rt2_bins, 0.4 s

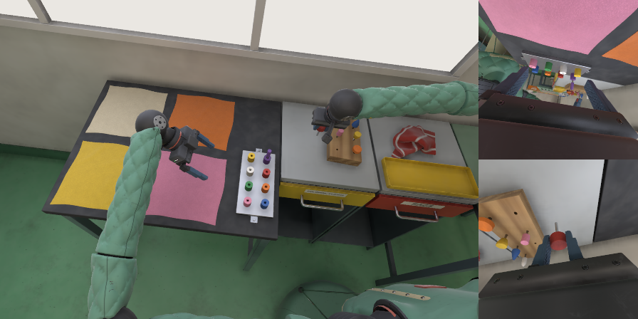R 707 95 969, 33 -11 -94, 31 95 0, 29. L 631 516 963, -22 -67 -70, 95 -31 0, 110. Base. Camera 196 549 1709, 49 -16 -86, -19 -98 7

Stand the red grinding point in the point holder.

0 99 187 128 129 128 128 200 128 128 128 128 128 128 0 128 128 128
